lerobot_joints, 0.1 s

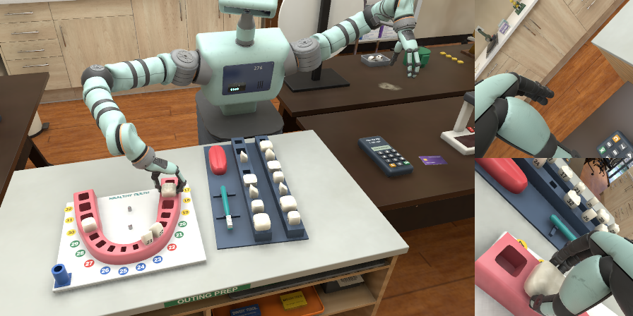R joints 83 88 -74 87 -68 78 86, 532 -342 61, -1 -1 -100, 17 99 -1, 34, tips 13 16 104, 17 63 105, 3 63 105. L joints 98 124 -54 116 135 -91 51, 417 414 293, 0 0 -100, -100 0 0, 81, tips 13 10 103, 18 -89 104, 3 -90 105. Torso joints 149. Base. Camera 1347 -363 733, -79 21 -58, 26 97 0
{"right_j1.pos": 83.0, "right_j2.pos": 87.7, "right_j3.pos": -73.8, "right_j4.pos": 87.1, "right_j5.pos": -68.1, "right_j6.pos": 78.0, "right_j7.pos": 85.8, "right_grip.pos": 42, "right_thumb_x.pos": 13.0, "right_thumb_y.pos": 16.2, "right_thumb_z.pos": 103.9, "right_index_x.pos": 17.3, "right_index_y.pos": 62.7, "right_index_z.pos": 104.9, "right_middle_x.pos": 3.0, "right_middle_y.pos": 63.2, "right_middle_z.pos": 104.9, "left_j1.pos": 98.0, "left_j2.pos": 124.0, "left_j3.pos": -53.7, "left_j4.pos": 115.9, "left_j5.pos": 135.2, "left_j6.pos": -91.2, "left_j7.pos": 50.6, "left_grip.pos": 100, "left_thumb_x.pos": 12.7, "left_thumb_y.pos": 10.3, "left_thumb_z.pos": 103.3, "left_index_x.pos": 17.8, "left_index_y.pos": -89.0, "left_index_z.pos": 104.3, "left_middle_x.pos": 3.5, "left_middle_y.pos": -89.5, "left_middle_z.pos": 105.2, "t1.pos": 149.2, "forward.pos": 0.0, "left.pos": 0.0, "turn_left.pos": 0.0}

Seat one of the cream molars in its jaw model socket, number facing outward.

{"right_j1.pos": 83.0, "right_j2.pos": 87.5, "right_j3.pos": -73.9, "right_j4.pos": 86.9, "right_j5.pos": -68.1, "right_j6.pos": 78.1, "right_j7.pos": 85.6, "right_grip.pos": 25, "right_thumb_x.pos": 13.9, "right_thumb_y.pos": 16.2, "right_thumb_z.pos": 103.9, "right_index_x.pos": 17.3, "right_index_y.pos": 61.7, "right_index_z.pos": 104.9, "right_middle_x.pos": 3.0, "right_middle_y.pos": 62.2, "right_middle_z.pos": 104.9, "left_j1.pos": 98.0, "left_j2.pos": 123.9, "left_j3.pos": -53.5, "left_j4.pos": 115.9, "left_j5.pos": 135.3, "left_j6.pos": -91.3, "left_j7.pos": 50.8, "left_grip.pos": 100, "left_thumb_x.pos": 12.7, "left_thumb_y.pos": 10.3, "left_thumb_z.pos": 103.3, "left_index_x.pos": 17.8, "left_index_y.pos": -89.0, "left_index_z.pos": 104.3, "left_middle_x.pos": 3.5, "left_middle_y.pos": -89.5, "left_middle_z.pos": 105.2, "t1.pos": 148.9, "forward.pos": 0.0, "left.pos": 0.0, "turn_left.pos": 0.0}
